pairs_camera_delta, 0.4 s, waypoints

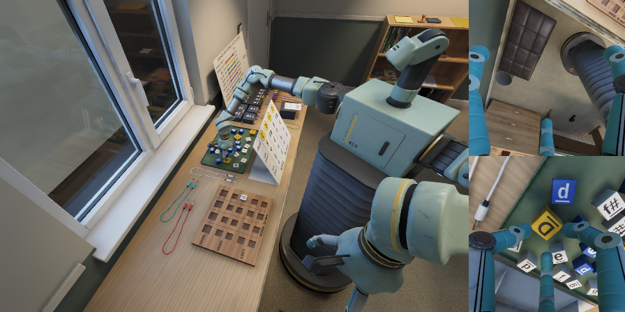R -43 -3 1313, 6 68 73, 18 -73 67, 43, tips 0 -30 146, 26 15 147, -26 15 146. L 208 227 413, 6 68 73, -59 -57 58, 142, tips 0 82 147, 71 -41 147, -71 -41 147. Base. Camera 1820, -6 -68 -73

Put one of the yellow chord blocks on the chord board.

R: position x=+3 y=+25 z=+26 grip=+10 thumb thumb_x=+0 thumb_y=-4 thumb_z=+0 index index_x=+4 index_y=+3 index_z=+0 middle middle_x=-4 middle_y=+3 middle_z=+0 | L: position x=+0 y=+0 z=+0 rotation rx=+0.0 ry=+0.0 rz=+0.1 | base forward=+0 left=+0 turn_left=+0.0
